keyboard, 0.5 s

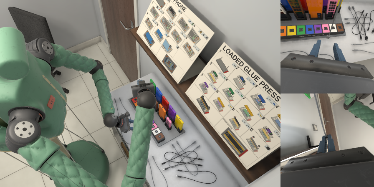R -29 1049 745, -15 50 85, -98 1 -18, 6. L -75 1484 694, 71 69 14, 18 1 -98, 42. Base. Camera 1625, -2 84 54, 100 3 0

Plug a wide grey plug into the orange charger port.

R> x6 L> d46 f42 w5 i1 l1
